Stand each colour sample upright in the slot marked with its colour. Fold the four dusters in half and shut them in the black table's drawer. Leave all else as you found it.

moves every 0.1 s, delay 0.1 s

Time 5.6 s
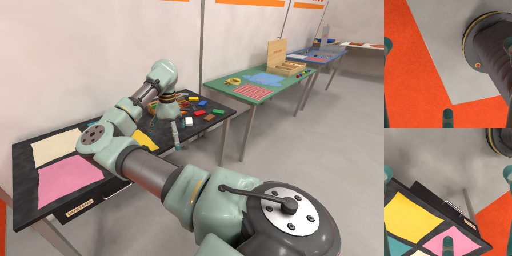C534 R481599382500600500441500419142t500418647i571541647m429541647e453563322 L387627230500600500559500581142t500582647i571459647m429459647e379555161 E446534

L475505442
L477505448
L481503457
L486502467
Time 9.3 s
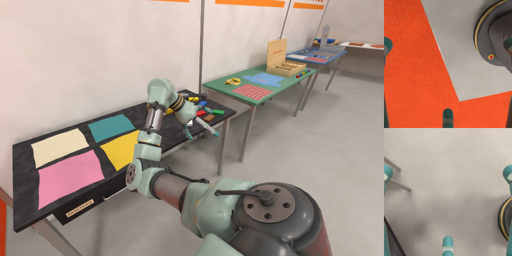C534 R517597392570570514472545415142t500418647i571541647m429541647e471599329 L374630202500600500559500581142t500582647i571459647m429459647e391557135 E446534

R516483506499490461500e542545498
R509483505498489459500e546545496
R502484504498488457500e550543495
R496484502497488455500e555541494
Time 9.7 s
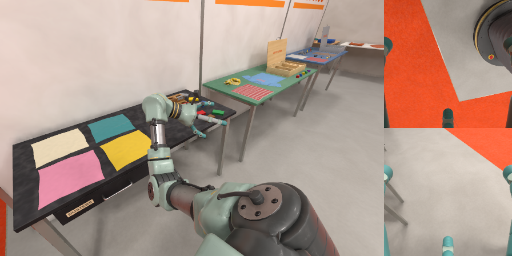C534 R523590395591536523502550413142t500418647i571541647m429541647e484613329 L374630202500600500559500581142t500582647i571459647m429459647e390557135 E446534

R491483501497488452500e560538493
R487480499497488448500e566534494
R483473498499488444500e572529495
R479463496502488442500e575520499
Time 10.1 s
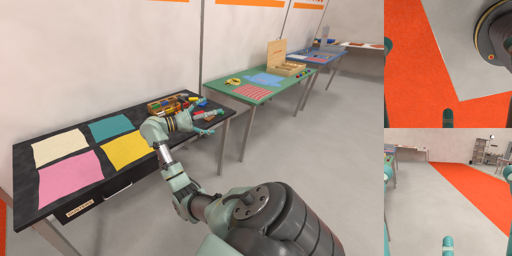C534 R521583396593487535538536415142t500418647i571541647m429541647e503627327 L374630202500600500559500581142t500582647i571459647m429459647e390557135 E446534

R474455494505489443500e572511502
R470451492507490447500e565502506
R465452491508490451500e557496508
R460455490509490455500e550491510
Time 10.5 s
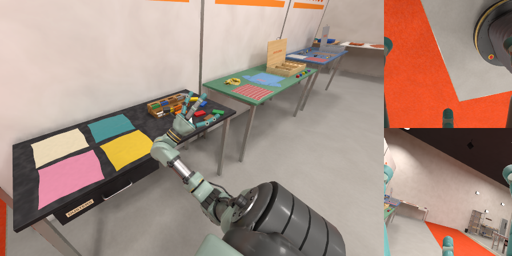C534 R511569395561434544562506422142t500418647i571541647m429541647e526632327 L374630202500600500559500581142t500582647i571459647m429459647e390557135 E446534

R454460489508489457500e544488511
R449467489507488459500e539485512
R445475490505487460500e534484512
R442484491504487461500e529483513
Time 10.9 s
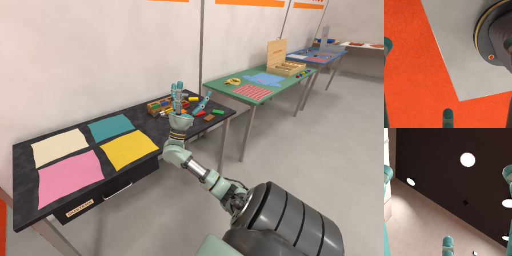C534 R496555391517411542567480429142t500418647i571541647m429541647e542629330 L374630202500600500559500581142t500582647i571459647m429459647e390557135 E446534

R441493493502486462500e525482513
R440503495499485463500e520482513
R441511497496485464500e517482513
R443518498494485465500e513482513
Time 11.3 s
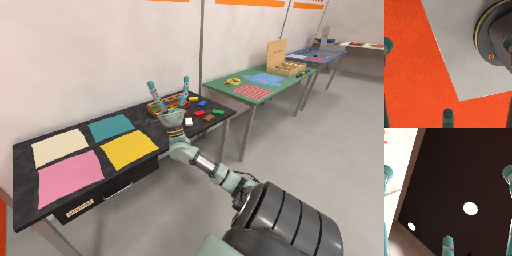C534 R475551389472412538563453438142t500418647i571541647m429541647e550623333 L374630202500600500559500581142t500582647i571459647m429459647e390557135 E446534

R446524498493485466500e511483514
R450530498492485466500e508483514
R455536497491486467500
R461540496490487467500
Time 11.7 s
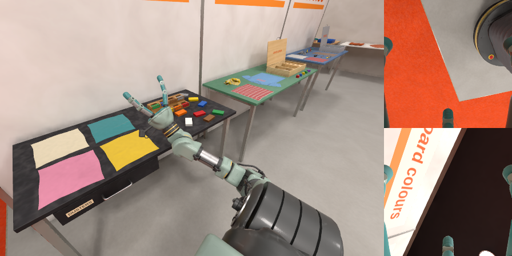C534 R455559388435433536549427452142t500418647i571541647m429541647e554618337 L374630202500600500559500581142t500582647i571459647m429459647e390557135 E446534

R467544493489488467500
R473547491489488466500
R480549489489489466500
R487550489490490467500
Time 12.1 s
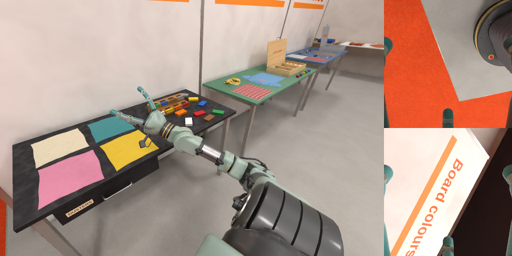C534 R442574387411466531524408468142t500418647i571541647m429541647e557614341 L374630202500600500559500581142t500582647i571459647m429459647e390557135 E446534

R494551488490491467500e507480512
R501551488490492468500e507480512
R507550487491493468500e505482510
R513548487492494468500e505483509
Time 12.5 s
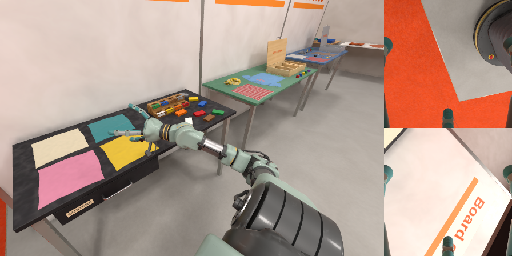C534 R438592383403504522492402480142t500418647i571541647m429541647e559608344 L374630202500600500559500581142t500582647i571459647m429459647e390557135 E446534

R518545488493494469500e504484509
R523542489493495470500e504484508
R527540490494496471500e503485508
R531536491495496471500e503485507
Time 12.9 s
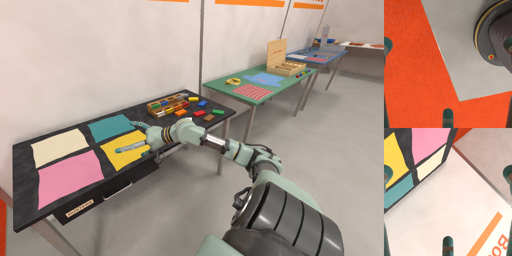C534 R443609379409538514460409487142t500418647i571541647m429541647e561602347 L374630202500600500559500581142t500582647i571459647m429459647e390557135 E446534

R534532492496497472500e503486507
R536529493496497473500e502487506
R537525494497498474500e502487506
R538522496498498475500e502488505
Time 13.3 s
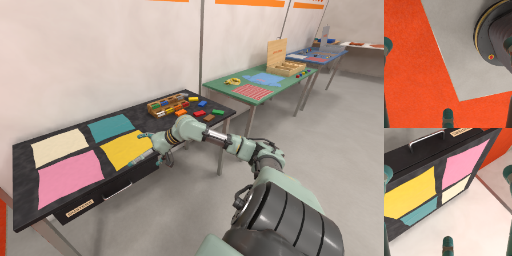C534 R454621376425566508434426490142t500418647i571541647m429541647e563598348 L374630202500600500559500581142t500582647i571459647m429459647e390557135 E446534

R538518497499498477500e502489505
R538515498500499478500e502490504
R537512499500499480500e502490504
R536509500501499481500e501490504
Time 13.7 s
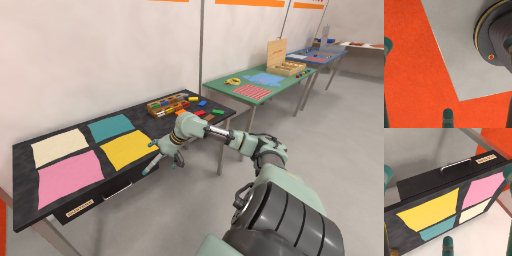C534 R467629375445583505417445489142t500418647i571541647m429541647e565594350 L374630202500600500559500581142t500582647i571459647m429459647e390557135 E446534

R534507501501499482500e501492503
R532505501501499483500e500492503
R530503502501499484500e500493503
R528502503502499486500e500493503
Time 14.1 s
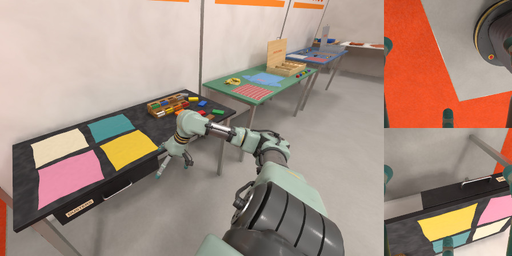C534 R478632375463593506408464488142t500418647i571541647m429541647e566590351 L374630202500600500559500581142t500582647i571459647m429459647e390557135 E446534

R526501502502499487500e500495502
R523500502502499489500e500495502
R521498502501499490500e500495502
R518498502501499492500e499496502 L501499499
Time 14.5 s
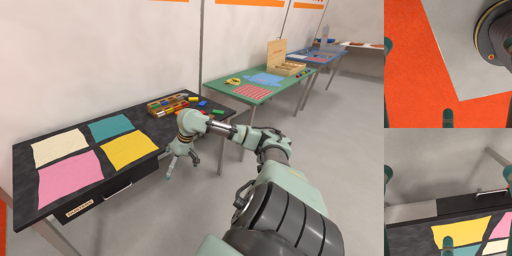C534 R487634376477597507403478486142t500418647i571541647m429541647e567588351 L374630202500600500559500581142t500582647i571459647m429459647e390557135 E446534

R515498502501499493500e499499501
R511498501501499495500
R509499501501500496500
R506499500
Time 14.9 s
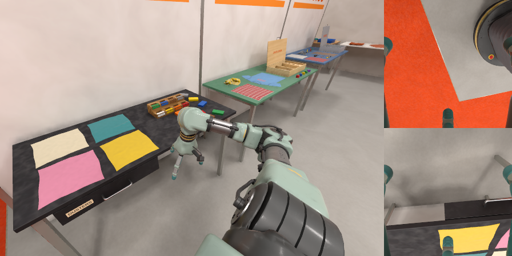C534 R492633377485599508402487485142t500418647i571541647m429541647e567587352 L374630202500600500559500581142t500582647i571459647m429459647e390557135 E446534

hold
hold
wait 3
R502497499
hold
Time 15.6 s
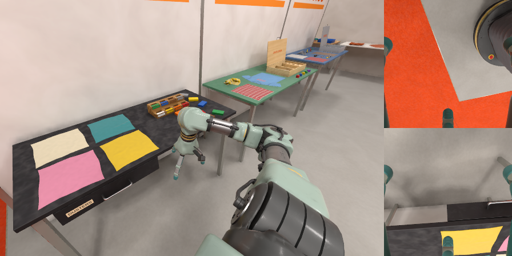C534 R494633377488599509402489485142t500418647i571541647m429541647e568586352 L374630202500600500559500581142t500582647i571459647m429459647e390557135 E446534

hold
hold
hold
B500498500
R501499499 B501494500
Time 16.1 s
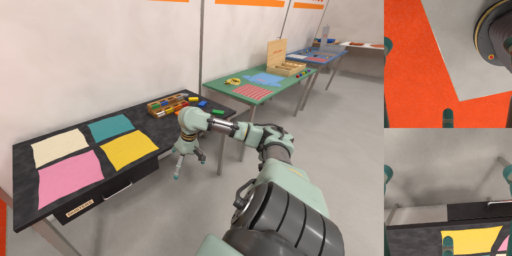C534 R494633377488599509402489485142t500418647i571541647m429541647e568585352 L374630202500600500559500581142t500582647i571459647m429459647e390557135 E446534

B503488500
B504482500
B506476500
B507471500
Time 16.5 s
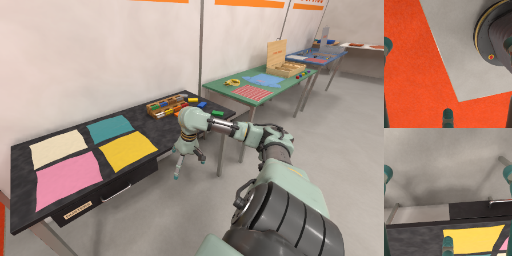C534 R494633378488599509402489485142t500418647i571541647m429541647e568585353 L374630203500600500559500581142t500582647i571459647m429459647e390557136 E446534

B508465500
B509460500
B510455500
B511450500
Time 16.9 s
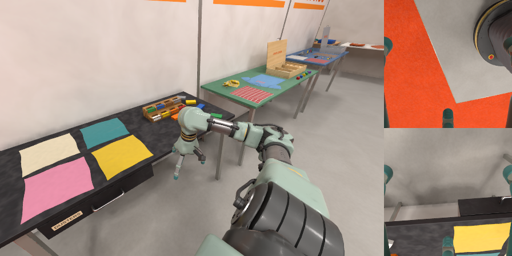C534 R494633378488599509402489485142t500418647i571541647m429541647e568585352 L374630203500600500559500581142t500582647i571459647m429459647e390557136 E446534

B512446500
B513442500
B514438499
B515434499
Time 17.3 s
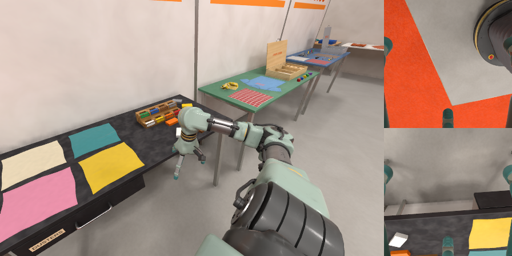C534 R494633378488599509402489485142t500418647i571541647m429541647e568585352 L374630202500600500559500581142t500582647i571459647m429459647e390557136 E446534

B516432500
B516430500
B516427500
B516426500
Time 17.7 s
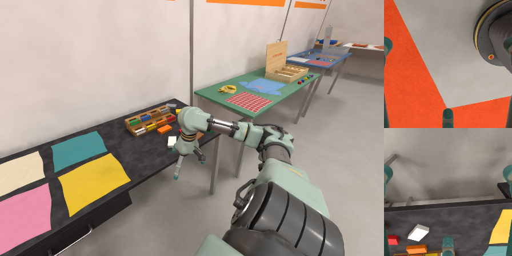C534 R494633377488599509402489485142t500418647i571541647m429541647e568585352 L374630202500600500559500581142t500582647i571459647m429459647e390557135 E446534

B517425500
B517424500
B517424499
B517424500
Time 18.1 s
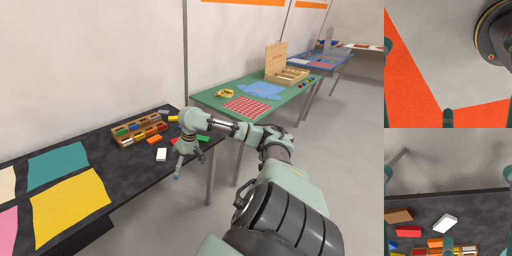C534 R494633377488599509402489485142t500418647i571541647m429541647e568585352 L374630202500600500559500581142t500582647i571459647m429459647e390557135 E446534

B517425500
B517426500
B517429499
B516431499
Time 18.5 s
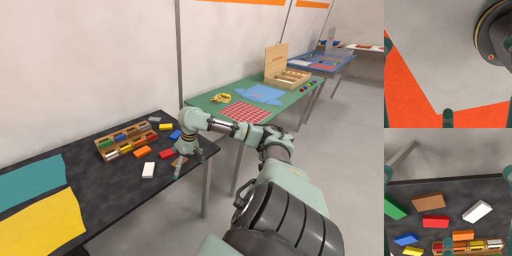C534 R494633377488599509402489485142t500418647i571541647m429541647e568585351 L374630202500600500559500581142t500582647i571459647m429459647e390557135 E446534

B515433500
B514436500
B514440500
B513443500
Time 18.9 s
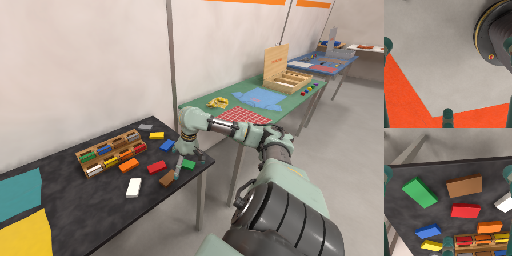C535 R494633377488599509402489485142t500418647i571541647m429541647e568585351 L374630202500600500559500581142t500582647i571459647m429459647e390557135 E446534

B512447500
B511452500
B510457500
L500500497501500500500 B508462500
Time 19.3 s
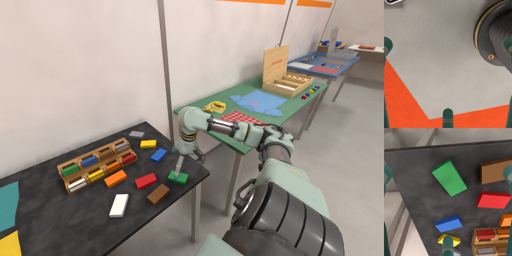C535 R494633377487599508402489485142t500418647i571541647m429541647e568585351 L374630202500600500559500581142t500582647i571459647m429459647e390557134 E446534

B507468500
B506473500
L500499498 B505479500
B503484500
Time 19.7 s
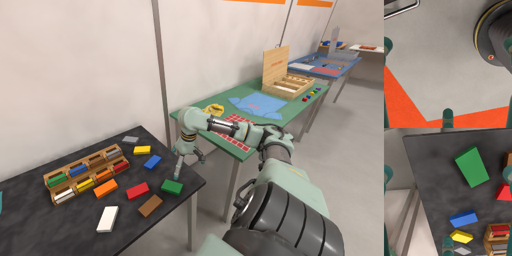C535 R494633377487599508402489485142t500418647i571541647m429541647e567585351 L374630202500600500559500581142t500582647i571459647m429459647e390557134 E446534

B502491500
hold
hold
hold
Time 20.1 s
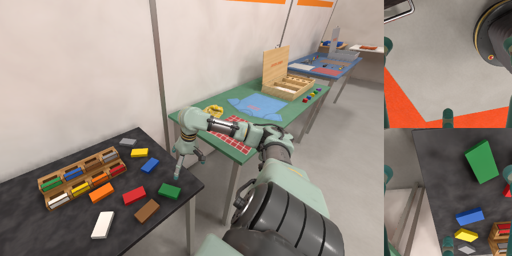C535 R494633377487599508402489485142t500418647i571541647m429541647e567585351 L374630202500600500559500581142t500582647i571459647m429459647e390557134 E446534

E510504
E535512
E569524
E599534
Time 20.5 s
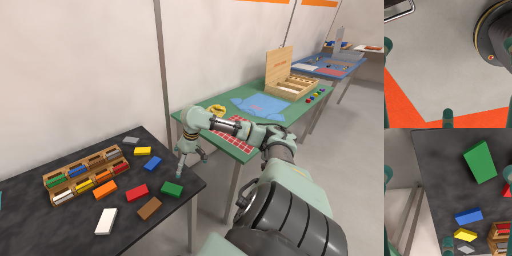C535 R499633378488599509401489489142t500418647i571541647m429541647e572585350 L373630207500600501561500579142t500582647i571459647m429459647e387556139 E448535

E612538
E604535
E574525
hold
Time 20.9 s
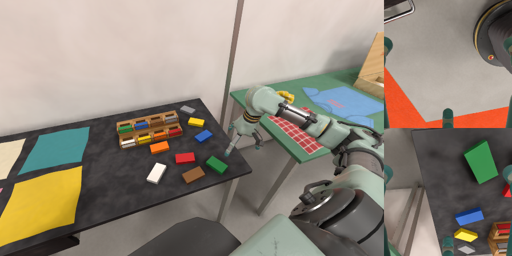C543 R559630368492599513405489529142t500418647i571541647m429541647e615582313 L376627260500600500588500548142t500582647i571459647m429459647e361553192 E471543

hold
hold
hold
hold
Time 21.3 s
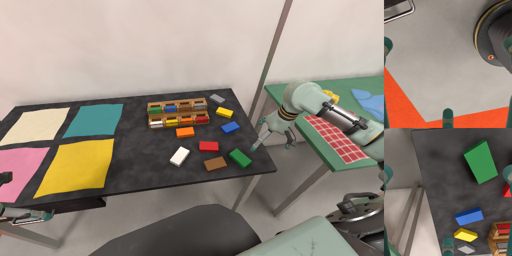C546 R578629358494599514410489542142t500418647i571541647m429541647e626581296 L381626278500600500594500535142t500582647i571459647m429459647e358552213 E479546

hold
hold
B505497507
B516493522
B529488542
